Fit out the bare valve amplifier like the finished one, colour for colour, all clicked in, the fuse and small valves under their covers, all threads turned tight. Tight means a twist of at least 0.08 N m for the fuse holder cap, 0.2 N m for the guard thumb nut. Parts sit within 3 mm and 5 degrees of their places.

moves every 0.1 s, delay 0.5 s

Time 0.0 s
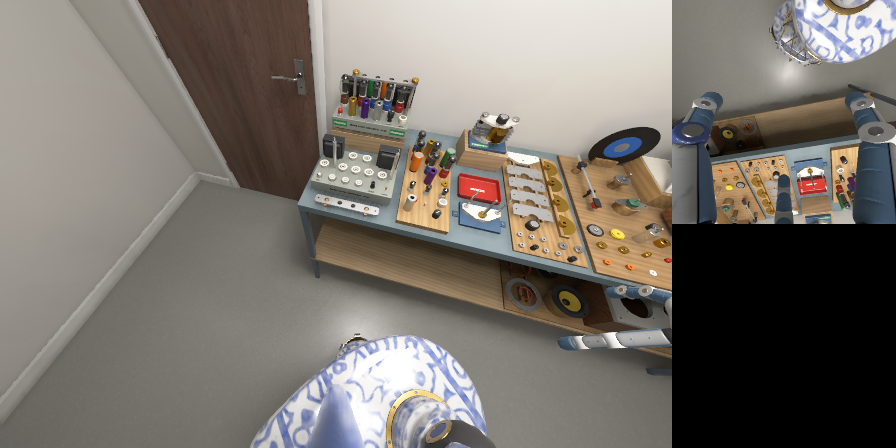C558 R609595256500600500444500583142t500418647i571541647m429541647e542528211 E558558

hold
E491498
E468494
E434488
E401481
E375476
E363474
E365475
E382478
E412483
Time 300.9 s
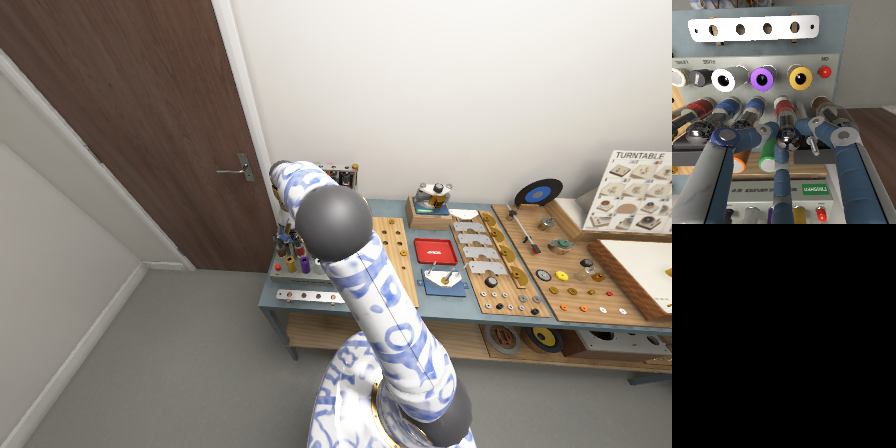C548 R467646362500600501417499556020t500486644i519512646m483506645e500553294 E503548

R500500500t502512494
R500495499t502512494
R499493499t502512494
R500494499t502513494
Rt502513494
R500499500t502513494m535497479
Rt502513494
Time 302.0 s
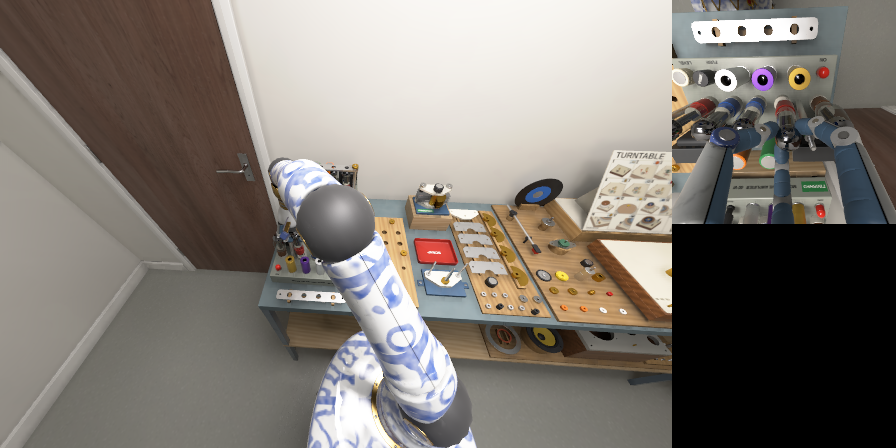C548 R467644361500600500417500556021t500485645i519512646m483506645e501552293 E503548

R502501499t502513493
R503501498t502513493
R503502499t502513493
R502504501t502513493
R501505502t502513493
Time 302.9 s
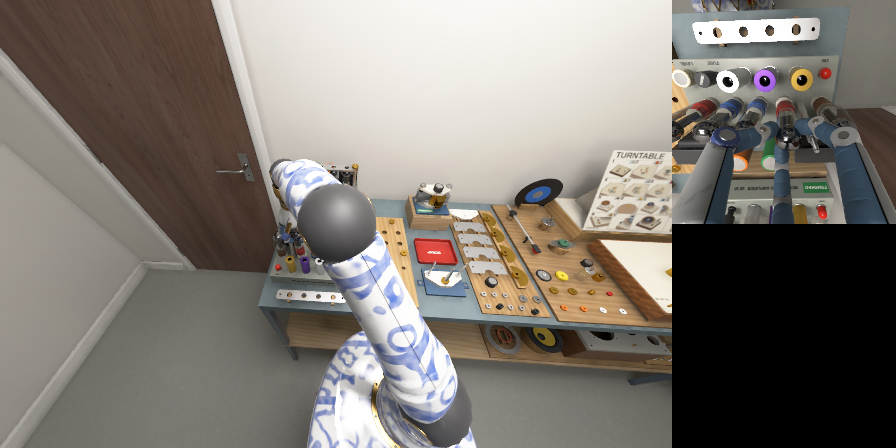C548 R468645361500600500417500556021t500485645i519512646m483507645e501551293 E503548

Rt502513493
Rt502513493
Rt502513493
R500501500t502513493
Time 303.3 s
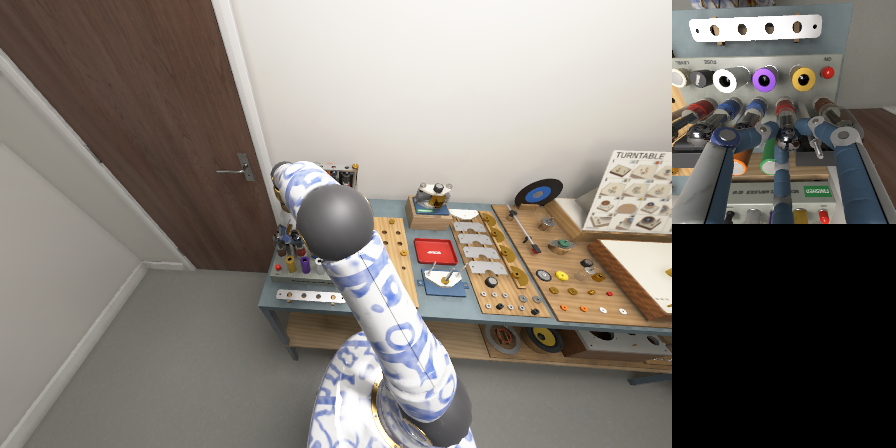C548 R468648361500600500417500556021t500485645i519512646m483507645e500553294 E503548

R500505500t502513493
R501510500t502513493
R501513500t502513493
R501515499t502512494m535497480
R501515500t500523485i464478473m532485476
hold
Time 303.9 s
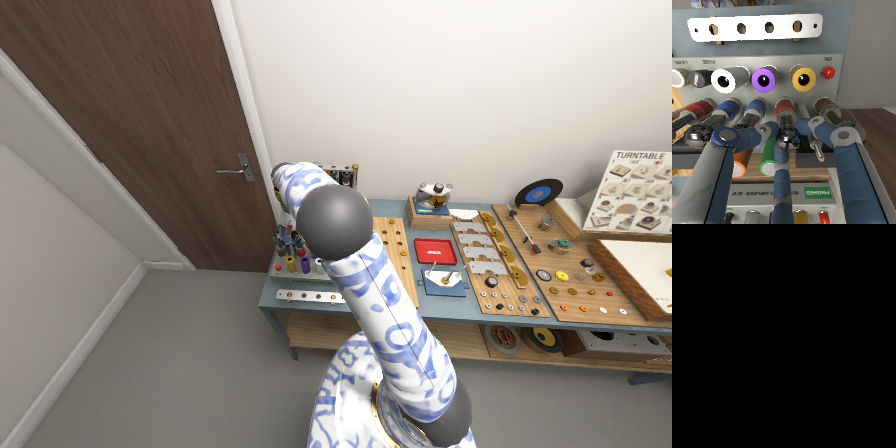C548 R468648361500600500417500556021t500485645i519512646m483507645e500553294 E503548

hold
hold
R499509500
R499504500
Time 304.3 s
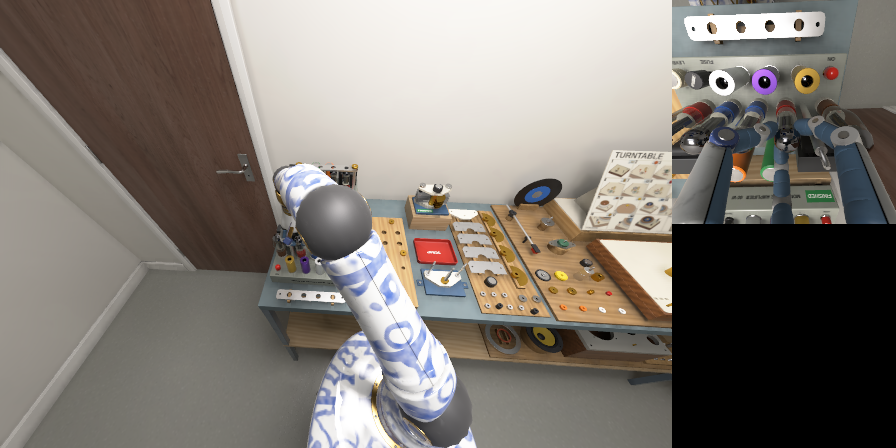C548 R468650362499600501417499556020t500485645i518511645m483506644e500553296 E503548

R499500500
R499497500
R499497500
hold
hold
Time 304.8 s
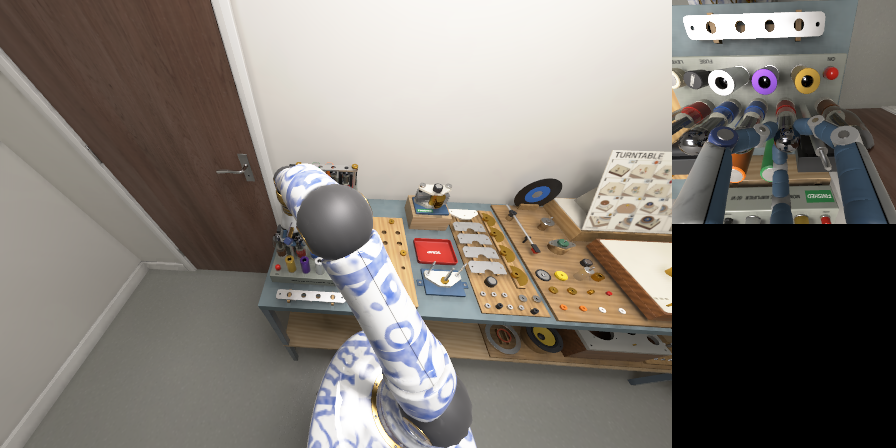C548 R468650362499600501417499555020t500485644i519510645m483504643e500553295 E503548

Rt500513494i480489490m518493491
Rt500500499i499500500m501500500
Rt500499500i501500500m499500500
Rt500499500i501501500m499501500
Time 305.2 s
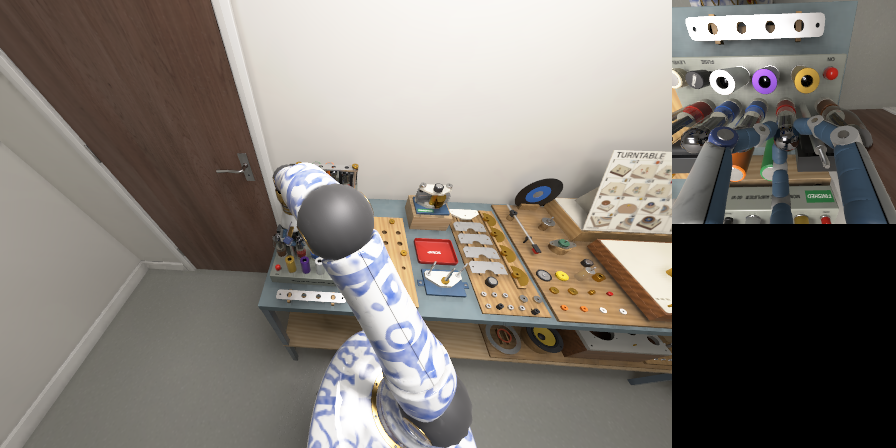C548 R468650361500600500417500555021t500484644i519510646m483504644e501553294 E503548

Rt500499499i501501499m499501499
Rt500499499i502501499m499502499
Rt500499499
Ri501500500
Ri499500500
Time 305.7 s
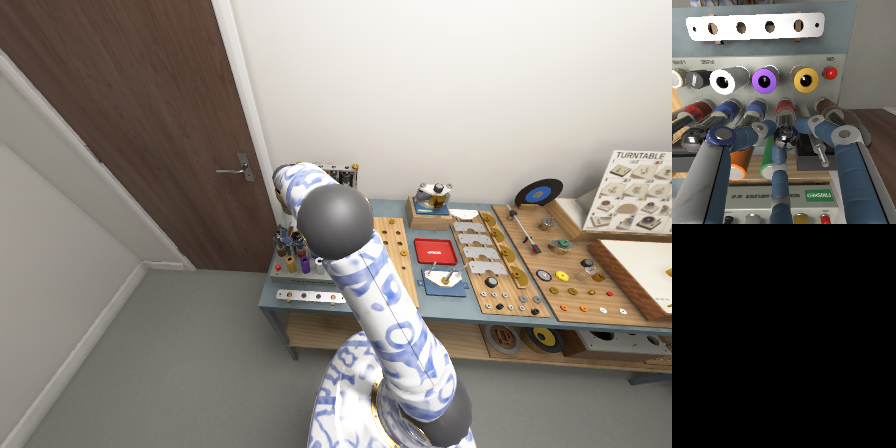C548 R468649361500600500417500556026t500481645i521511646m480504645e501553295 E503548

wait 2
R500491500
R500483500
R501481500
R501484499t500497501i501501501m499503501
R500489500t500496502m499505502
Rt500495502m499505502
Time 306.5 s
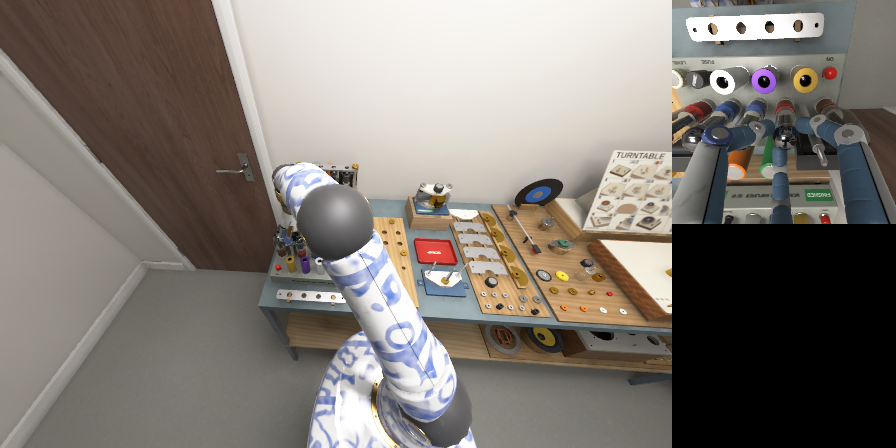C548 R468649361500600500417500556028t500480644i521512645m479506644e501553294 E503548

hold
Rm499502501
hold
hold
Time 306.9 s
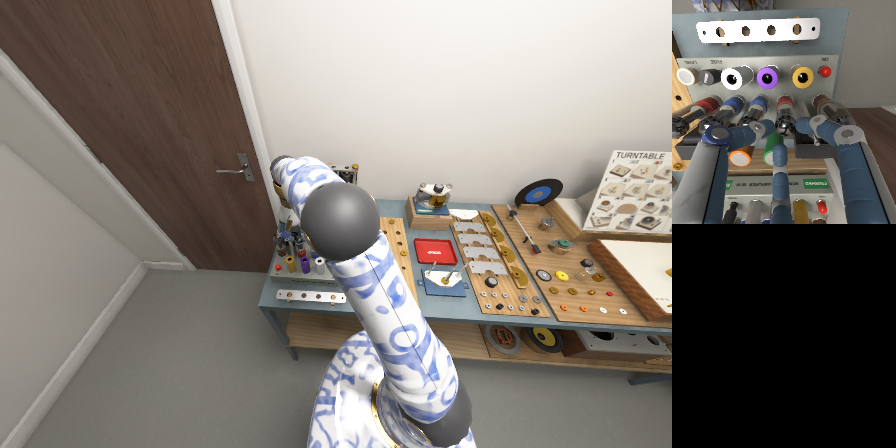C548 R468641361500600500417500556030t500479645i521512646m479507644e503550293 E503548

R502500494500505500500t500497500i503502500m497503500
R503501488501510500500
R504501481501514501500t500497500e501490483
R505501478501516501500
R506503477502517501500
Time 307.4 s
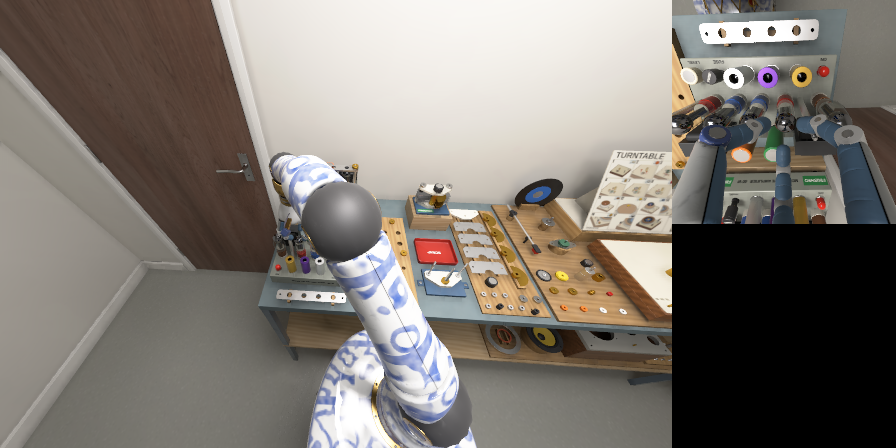C548 R468641361500600500417500556034t500475646i522512646m478512646e502550293 E503548

R506504478502518501500
R506505478501518501500
R505506478501518501500
R505508477502518500500
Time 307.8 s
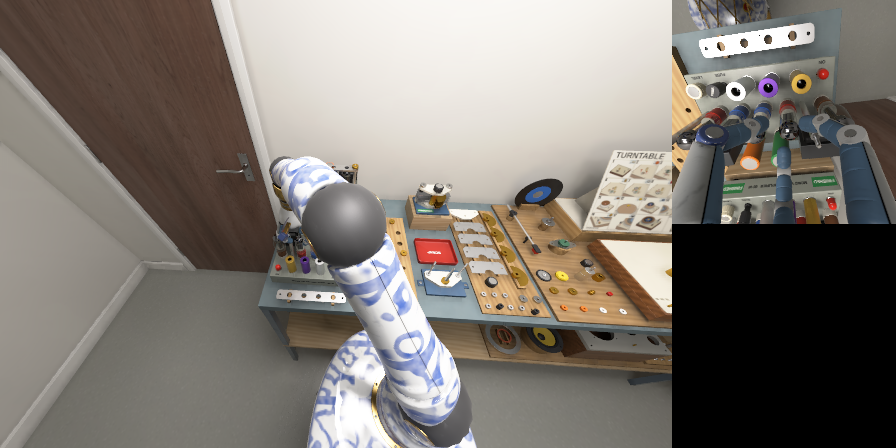C548 R469641357499600501425499566040t500472646i524514646m476514646e503548289 E503548

R506511476502518500500
R506514475501518501500
R506517475501518501500
R505519477502518501500
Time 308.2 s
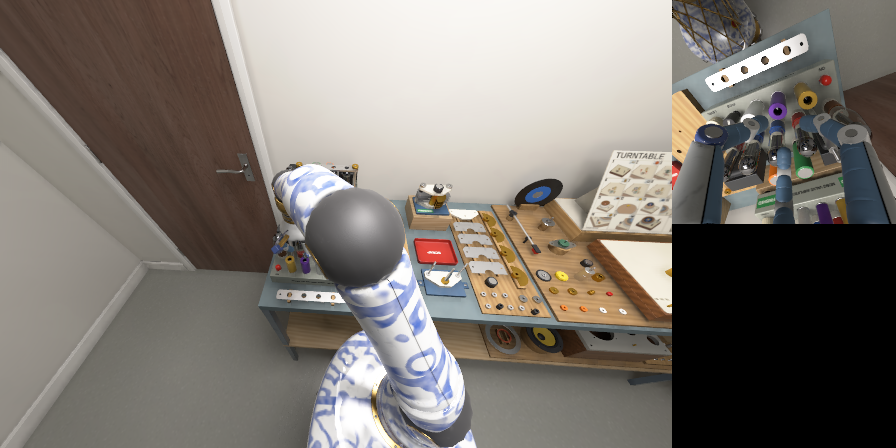C548 R472643347498600504444496583042t500471646i525514646m475515646e506543281 E503548

R505521479502518501500
R505522481501517501500
R504524484501516501500
R503531487501511500500
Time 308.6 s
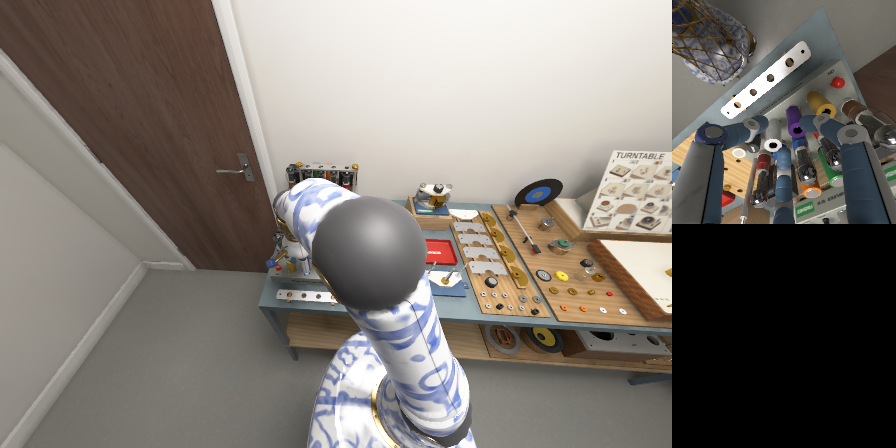C548 R475649336499600507471493595042t500471646i525514646m475515646e509540273 E503548

R502536489
R501533494
R501525498e485511510
R501514499
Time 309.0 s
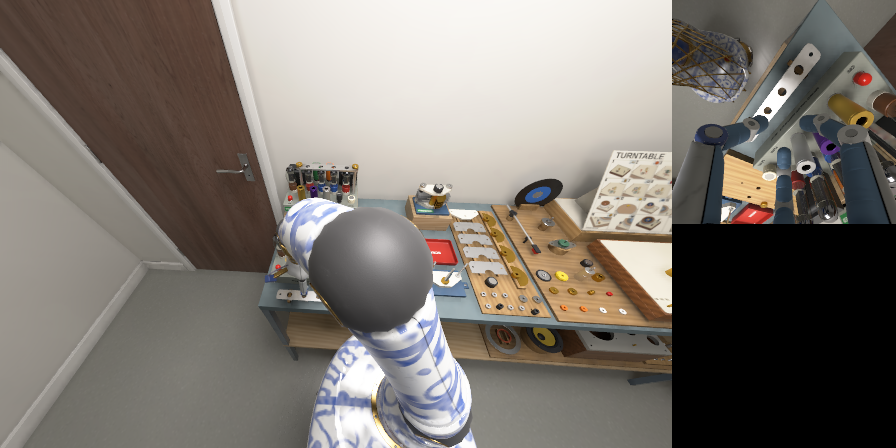C548 R477658328500600510496490599042t500471646i525514646m475515646e506540270 E503548

R500505499
R500501500
hold
hold
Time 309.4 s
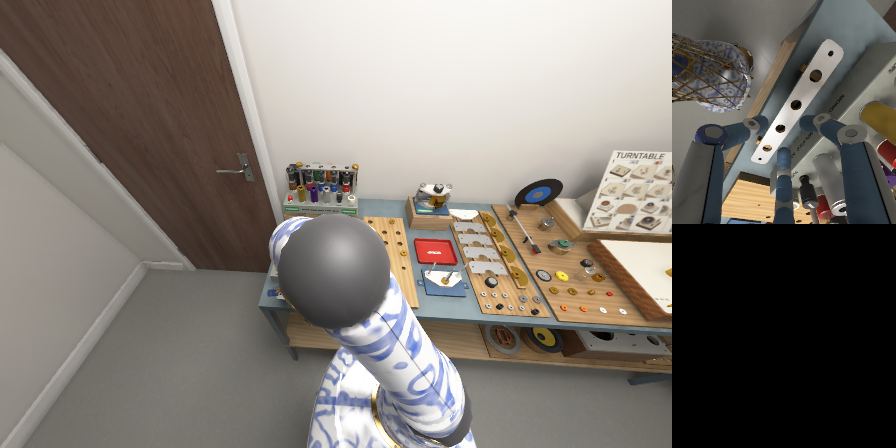C548 R478670324501599510503490599042t500471646i525514646m475515646e500544273 E503548

hold
R502509500
R502517501500501500500
R502518501
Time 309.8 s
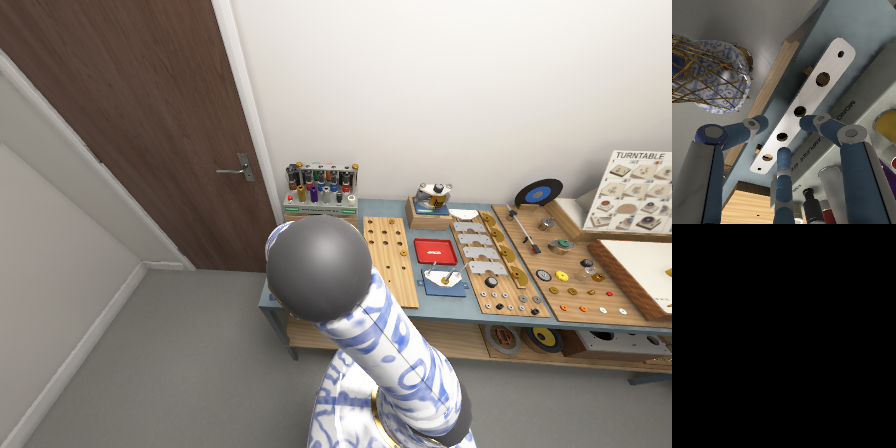C548 R478674324501599510503490599042t500471646i525514646m475515646e497546274 E503548

R501514501
R501512500
R500511500
R500507500
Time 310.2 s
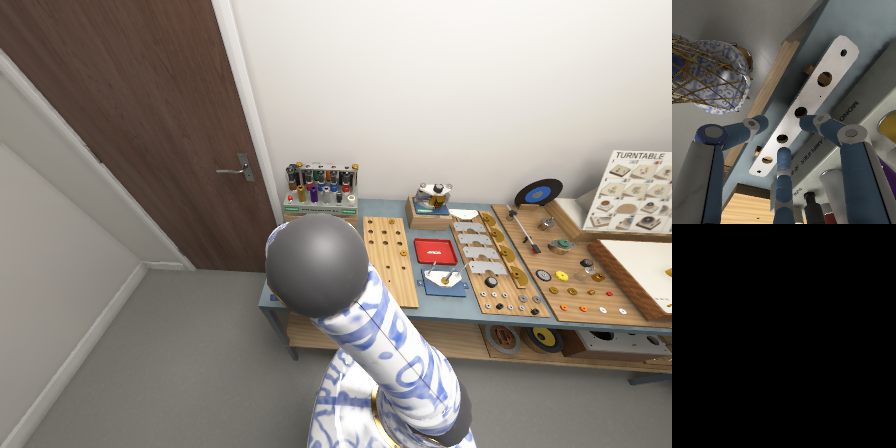C548 R478677324501599510503490599042t500471646i525514646m475515646e497547275 E503548

R501505500
Ri503501502m497501502
Ri503502502m496501502
Ri504502502
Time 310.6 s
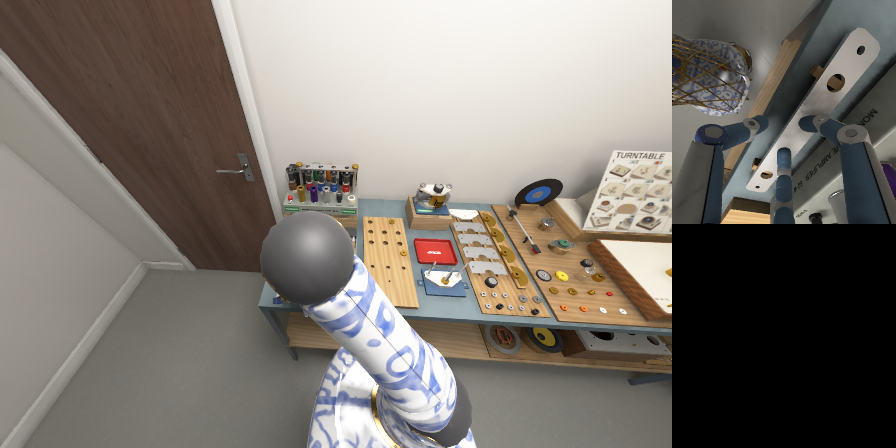C548 R479683324501599510504490599040t500471646i524514646m477514646e494550280 E503548

R500504500i504502502m495501502
R500503500t500502500i503502502m496501502
Rt500505500i502501501m497501501
hold
Rt500505500
Rt500505500
Rt500505500
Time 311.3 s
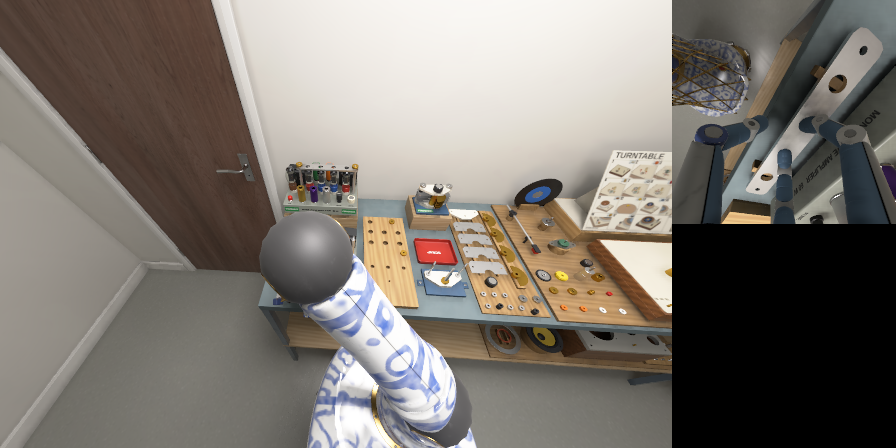C548 R479683324500599511504489599039t500471646i523514646m478514646e493550280 E503548

Rt500505500
Rt500505500
Rt500505500
Rt500505500
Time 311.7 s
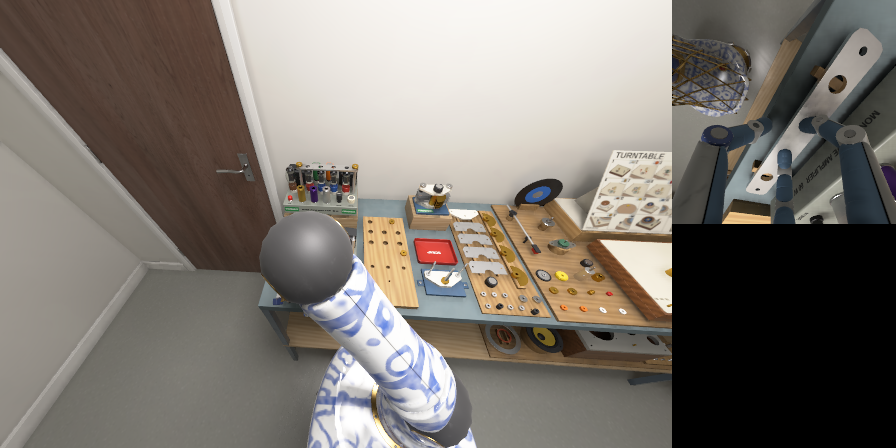C548 R479683324500599511504489599034t500478646i523514646m477514646e493550280 E503548

Rt500505500
Rt500505500
Rt500505500
Rt500505500
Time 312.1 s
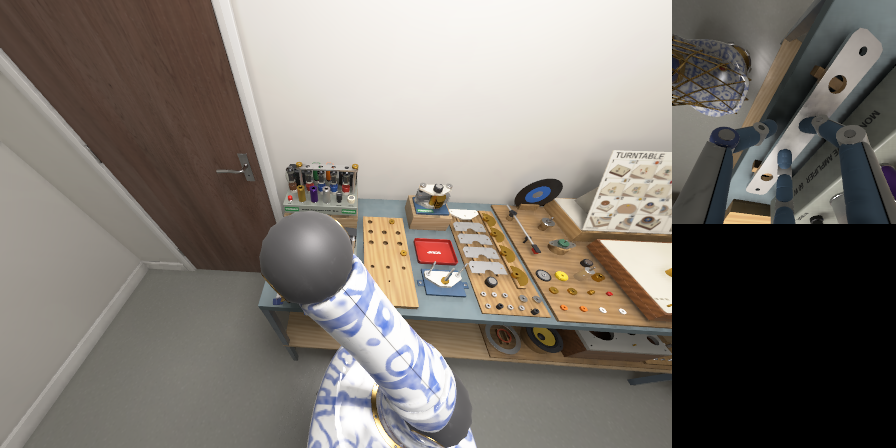C548 R479683324500599511504489599031t500483646i523514646m477514646e493550280 E503548

Rt500505500
Rt500502499i498498500m501498500
Rt500507495i491494497m508494497
Rt500512492i485490493m515490493
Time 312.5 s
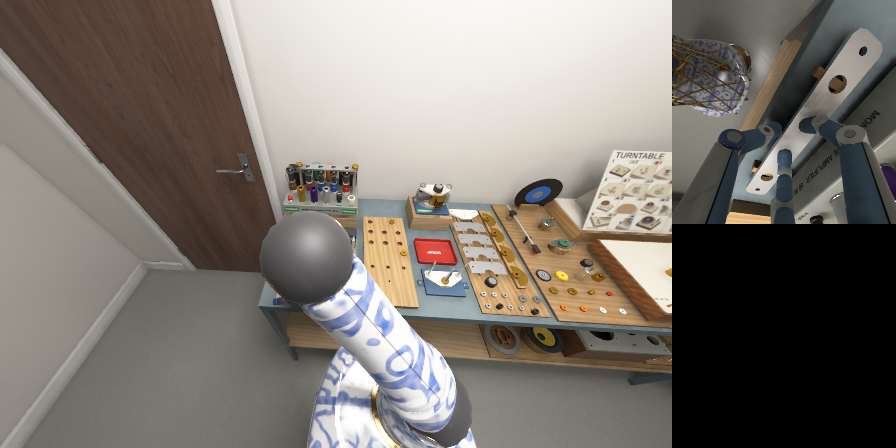C548 R479683324500599511504489599027t500489647i523514646m477514646e493550280 E503548

Rt500513492i483490492m516490493
Ri484491493
hold
hold
hold
